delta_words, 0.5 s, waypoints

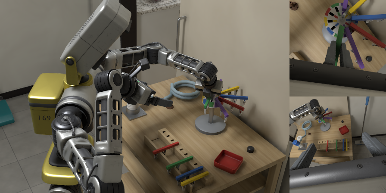R 38 690 1050, 63 55 55, 64 5 -77, 110. L 299 1011 1523, 18 87 46, 93 0 -37, 11. Base. Camera 1236, 0 55 83, 100 -1 0

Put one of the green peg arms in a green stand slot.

R right 0 L right 3 down 13 away 6 tipaway 0 close 11 B500500500
